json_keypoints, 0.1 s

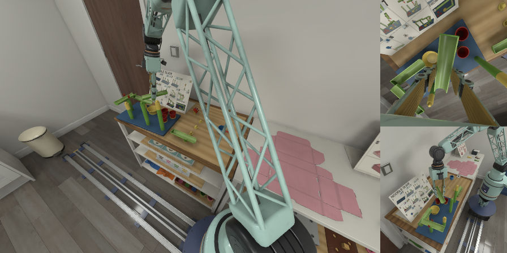R 909 149 228, 0 17 -99, -100 0 0, 42. Base. Head -20 43. Camera 58 181 666, 69 -25 -68, -34 -94 0
{"arm": {"points": [909.1, 128.8, 346.3, 939.5, 149.4, 227.9, 877.6, 149.3, 228.2]}, "base": [0.0, 0.0, 0.000], "head": [-0.348, 0.752]}

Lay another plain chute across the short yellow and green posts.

{"arm": {"points": [910.0, 155.1, 354.1, 941.3, 172.0, 236.0, 884.7, 180.9, 236.1]}, "base": [-0.1, -0.1, 0.000]}
